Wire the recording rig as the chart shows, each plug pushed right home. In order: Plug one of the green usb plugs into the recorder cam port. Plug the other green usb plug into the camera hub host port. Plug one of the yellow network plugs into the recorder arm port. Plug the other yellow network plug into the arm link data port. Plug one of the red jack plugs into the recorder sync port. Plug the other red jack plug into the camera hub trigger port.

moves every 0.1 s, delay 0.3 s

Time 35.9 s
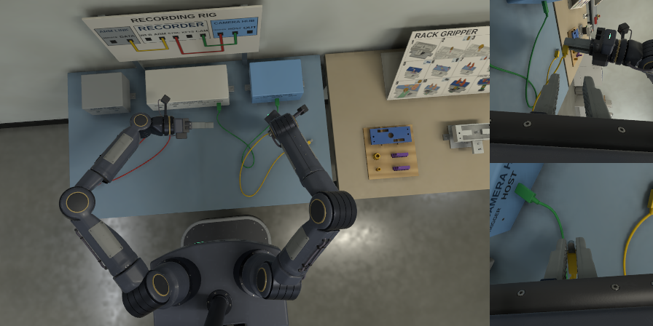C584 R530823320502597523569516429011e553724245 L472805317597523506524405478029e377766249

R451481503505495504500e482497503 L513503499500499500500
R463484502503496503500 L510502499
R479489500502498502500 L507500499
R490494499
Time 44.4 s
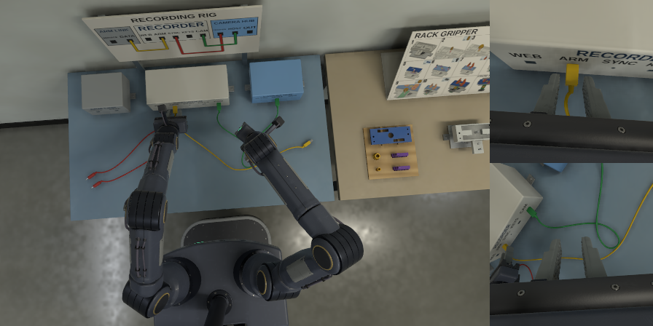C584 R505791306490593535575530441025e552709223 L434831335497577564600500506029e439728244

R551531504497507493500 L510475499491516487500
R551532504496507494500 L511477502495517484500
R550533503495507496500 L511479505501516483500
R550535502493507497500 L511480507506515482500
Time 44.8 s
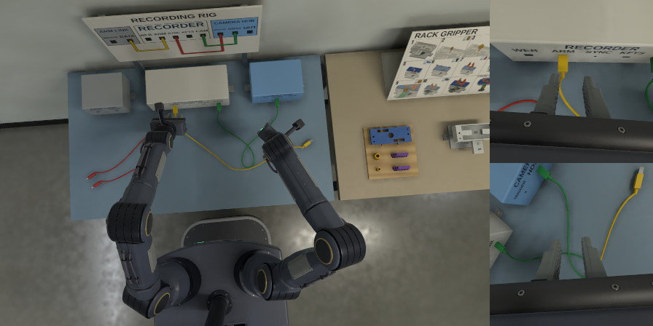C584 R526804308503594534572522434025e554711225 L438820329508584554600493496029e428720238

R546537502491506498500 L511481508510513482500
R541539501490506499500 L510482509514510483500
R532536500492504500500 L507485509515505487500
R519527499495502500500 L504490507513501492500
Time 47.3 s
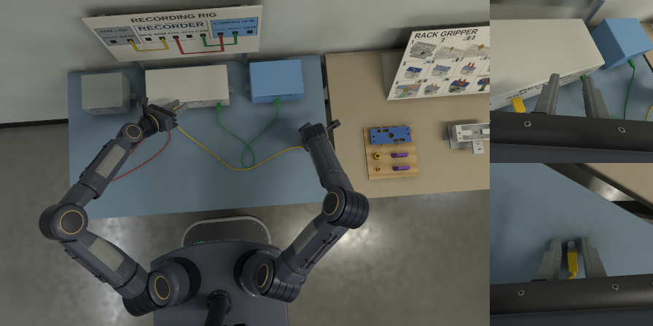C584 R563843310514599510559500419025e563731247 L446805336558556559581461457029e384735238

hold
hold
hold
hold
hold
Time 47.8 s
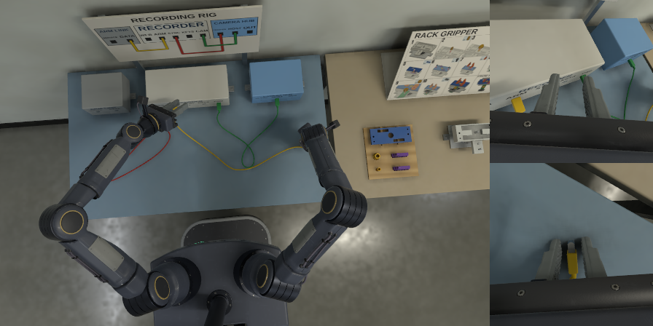C584 R563844310514599510559500419025e562731247 L446805336558556559581461457029e384735238

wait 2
R493484502502499502500
R483471506505497505500
R465469511510493509500
R449475517514490513500
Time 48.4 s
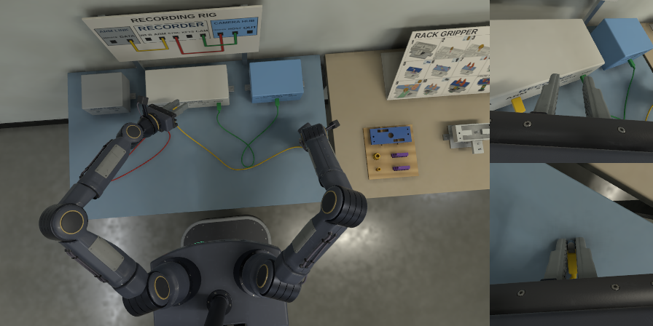C584 R563844310514599510559500419011e562731247 L446805336558556559581461457029e384735238

R441478520516489515500
R440482520515489515500
R439484520515490514500 L500499499500501500500
R438485519514490514500
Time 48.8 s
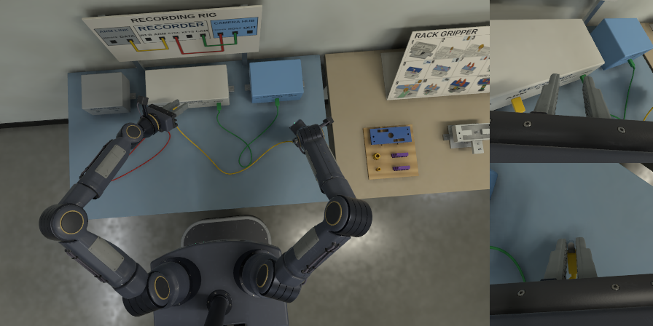C584 R549832315500597525565519427011e563726241 L446805336558556559581461457029e384735238

R438485519514490514500
R438485519514491513500
R438486519514491513500
R439486518513491513500
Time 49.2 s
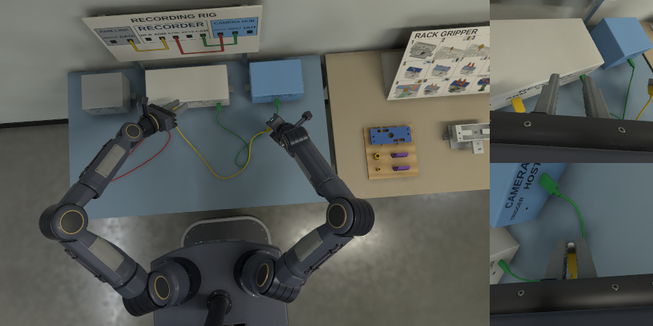C584 R522825324475587543568547445011e565728242 L446805336559556559581460457029e384735238

R440486518513491512500
R439485518513491512500
R440485517513491512500
R439485517513492512500
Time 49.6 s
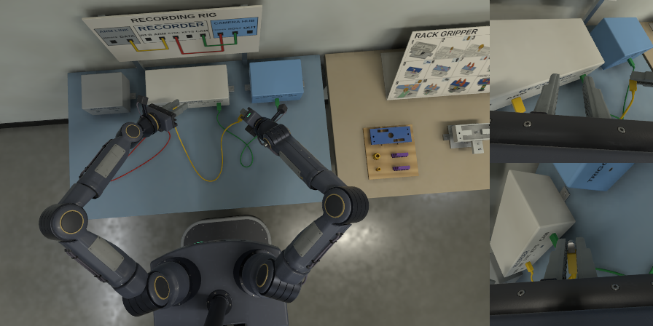C584 R499820332456572553564567463011e564735249 L446805336559556559581460457029e384735238

R443485516511493511500
R448486514510493510500
R464489510507495507500
R481494505504498503500
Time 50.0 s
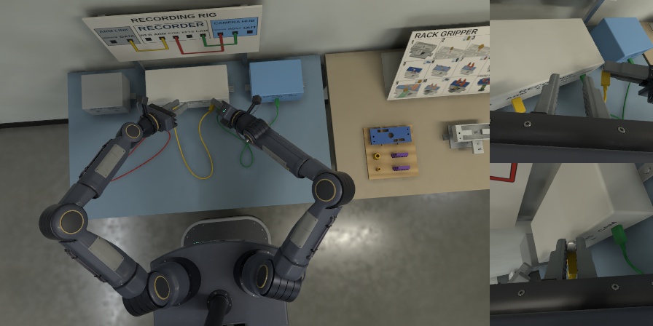C584 R469813341435549558553584488011e558747260 L446805336559556559581460457029e384735238

R492497501502499501500
hold
hold
R500499499
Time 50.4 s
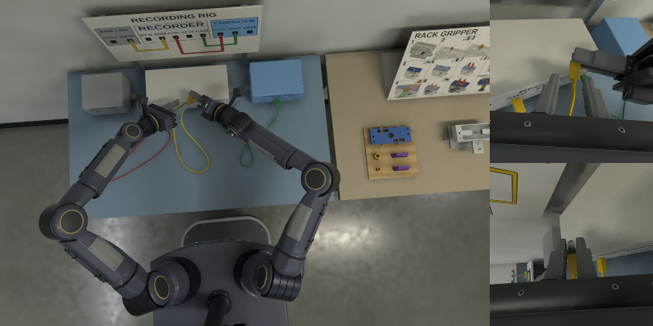C584 R453808346427536557545589501011e553758267 L446805336559556559581460457029e384735238

L501500500
L506504504
L511509508
L511510509
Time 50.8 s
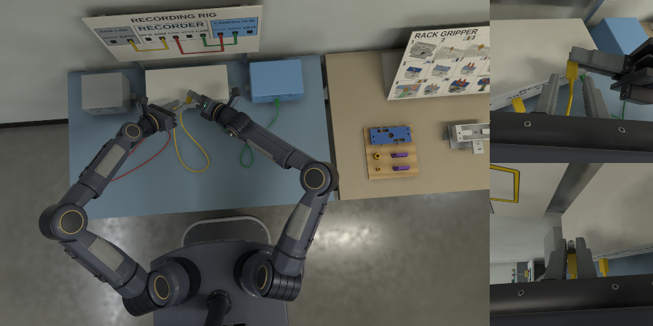C584 R452808346426536557544590502011e553759267 L446805336559556559581460457029e384735238

L508508507
L505504503
L502501500
hold
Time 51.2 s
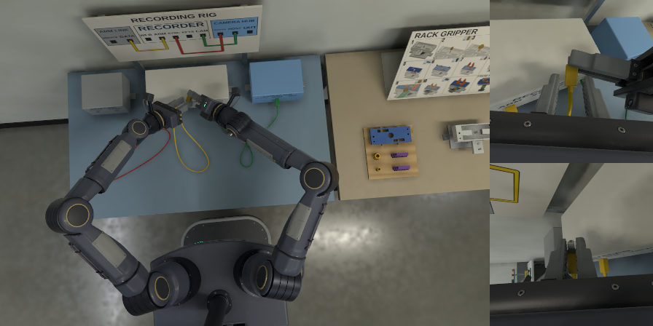C584 R452808346426536557544590501011e553758267 L450808340559556559581460457029e386738242

L500499499500500500471
hold
hold
hold
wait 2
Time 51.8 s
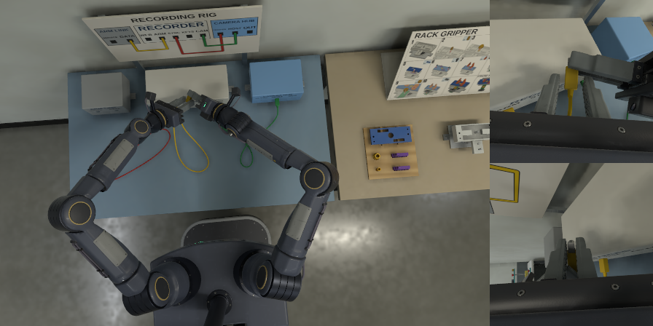C584 R452808346426536557544590501011e553758267 L451809340559556559581460457028e387739243

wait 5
L501498499
hold
hold
hold
R500500499500500500514
hold
hold
hold
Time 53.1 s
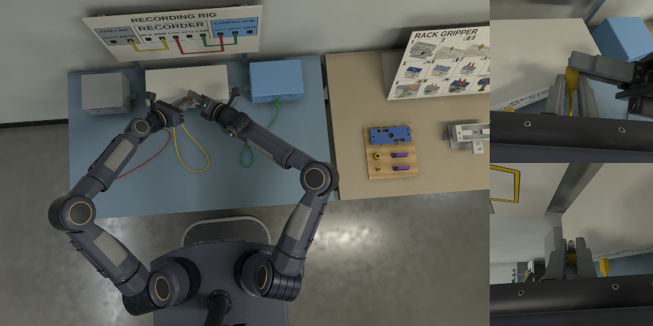C584 R452808346426536557544590501011e553758267 L451809340558556559581461457015e387739243

hold
hold
R506496494
R518490485
R529480477 L492502496500499501500
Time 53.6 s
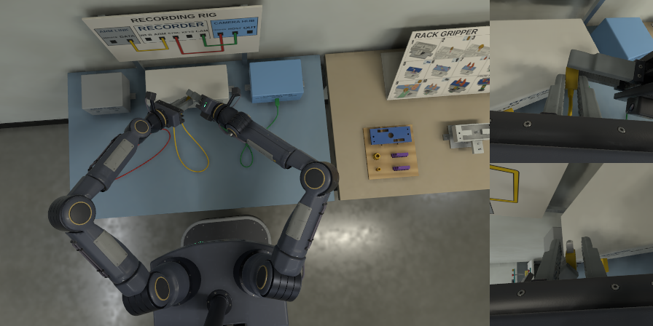C584 R452808346426536557544590501025e553759267 L451809340559556559581460457015e387739243

R533469475 L479506491499497503500
R534462474 L464510486498494505500
R535460474 L453512482498491507500
R531463476 L447514480498489509500
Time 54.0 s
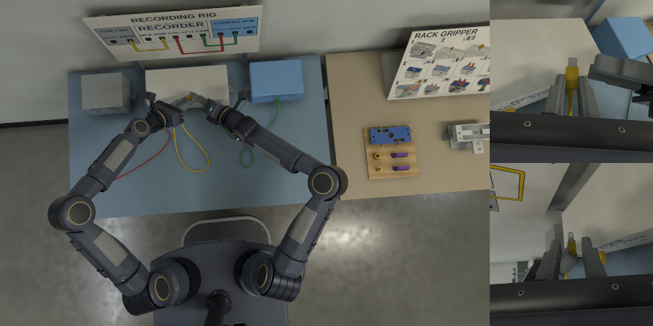C584 R460804341426536557544590501025e560753262 L450810340558556559581461457015e386739242

R523472482e525498477 L447514479497489510500
R515482489 L444516479497489511500
R505492495 L446515480497489511500
L444516480497488511500
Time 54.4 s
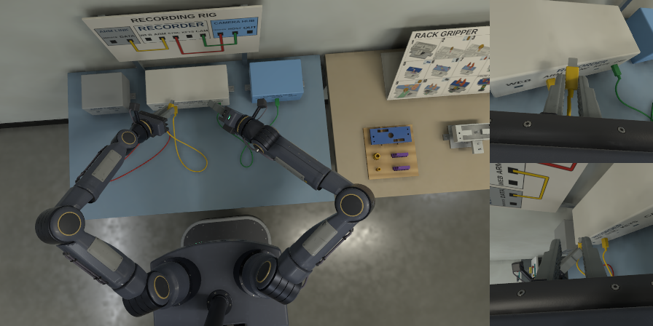C584 R474788330426536558545590501025e576746248 L431815333545563564590468469015e382734235

L445516481497487511500
L445518485497487511500
L446521489496487511500
L457521497497490509500
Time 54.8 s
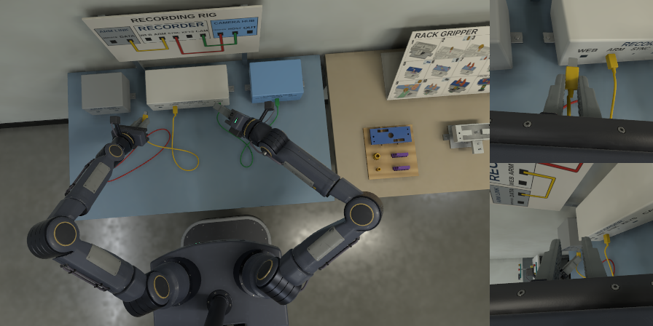C584 R478783328426536557544590501025e580746244 L407822324522571567597483486015e382727228

L473518505498493506500
L488512506499497503500
L496504503
L499500500
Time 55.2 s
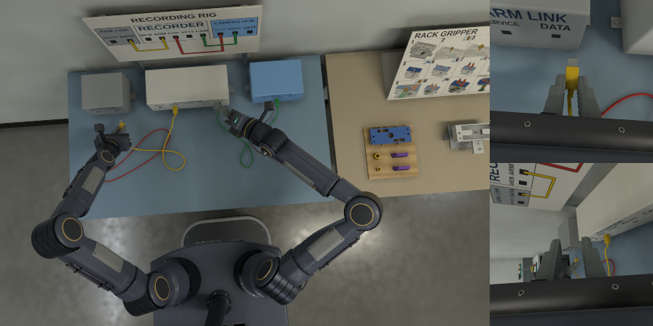C584 R478783328426536557544590501025e580746244 L384831320499576565600497504015e386727231

hold
hold
hold
L498499506
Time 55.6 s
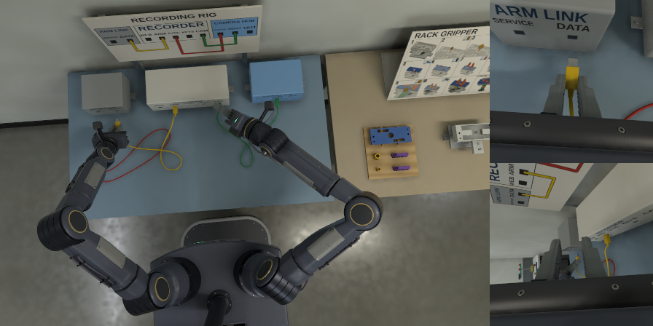C584 R478783328426536557544590501025e580746244 L381834322495576564600500507015e387729234

L497498513499501500500
L498498514
L499498512
L499499510
L499499510
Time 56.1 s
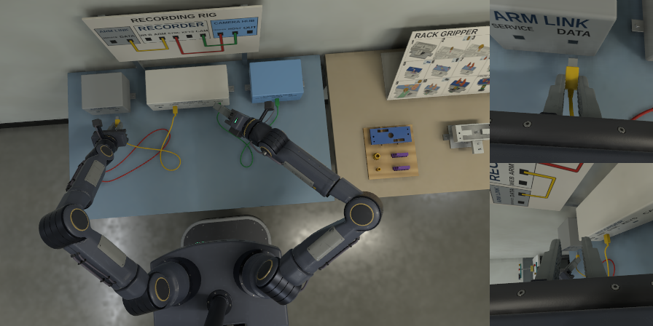C584 R478783328426536557544590501025e580746244 L380834325496577564600500506015e388730236

L499499511501500500500
L500498511502500500500
L500498512
L500497514502500500500
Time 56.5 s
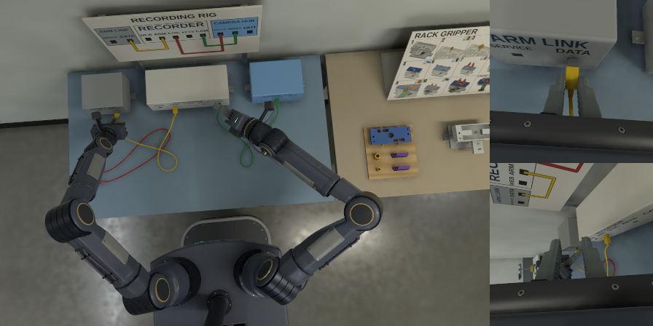C584 R478783328426536557544590501025e580746244 L380834330496577563600500506015e390732239

L500497513
hold
R500500500
hold
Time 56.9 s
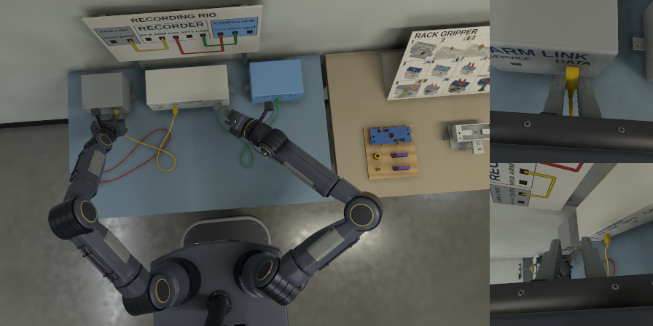C584 R478783327426536557544590501025e580746244 L380834333496577563600500506015e391734241

L500497509
L500498504
L500498498501500500500
L501498498
L501499498
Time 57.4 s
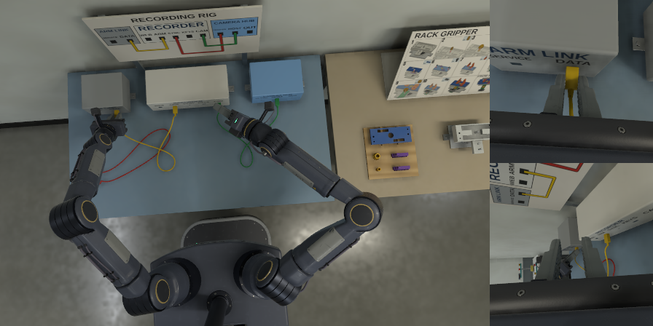C584 R478783327426536557544590501025e580746245 L380834333496577563600499507015e391734241

hold
hold
L501498498500501500514
hold
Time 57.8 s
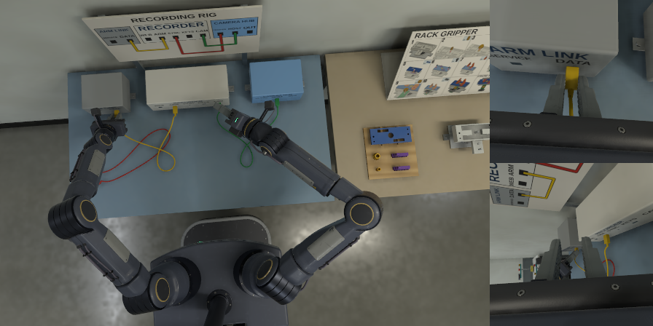C584 R478784328426536557544590501025e580746244 L380834333496577563600499507015e391733241

hold
hold
hold
hold
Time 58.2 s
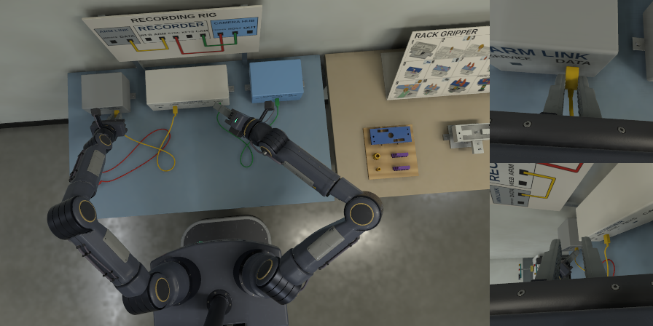C584 R478783328426536557544590501025e580746244 L380834333496577564600499506015e390733240

L500498498
L500490491
L500480482499498499500
L497478471494491494500
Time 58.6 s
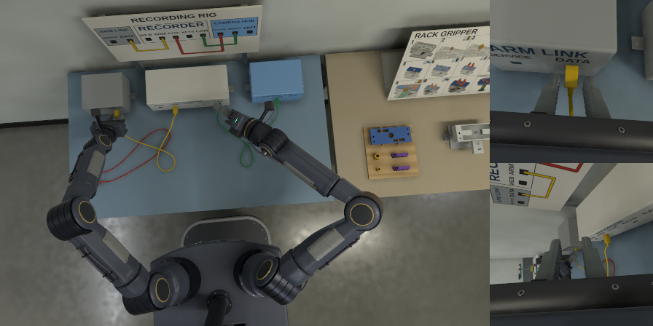C584 R478783327426536557544590501025e580746244 L380834333497577564600499506029e390733240

L494481464488482488500
L490488463484475485500
L487493465482471486500e539491508
L485497466481467489500
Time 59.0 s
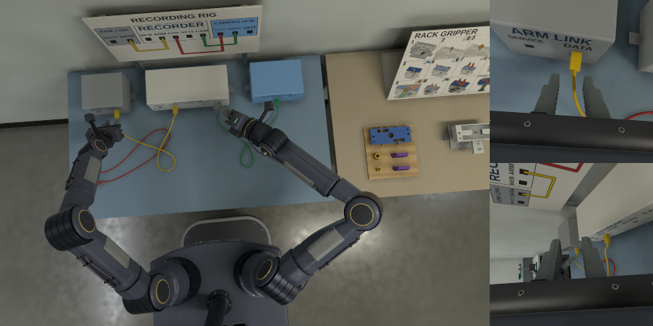C584 R478783327426536557544590501025e580746244 L379826323496581558599494516029e393725235

L486499469483466493496
L485501468484464496500
L484503469484463500500
L484504470486463504500
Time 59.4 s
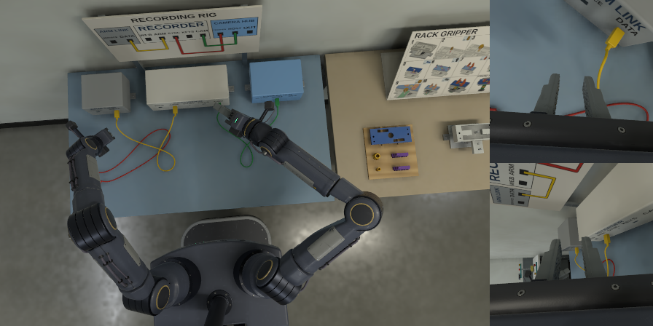C584 R478783328426536557544590501025e580746244 L373824308492594533579486559029e409720236

L484505471488463507500
L484506472490464511500
L483507472492464514500
L483508473495466517500
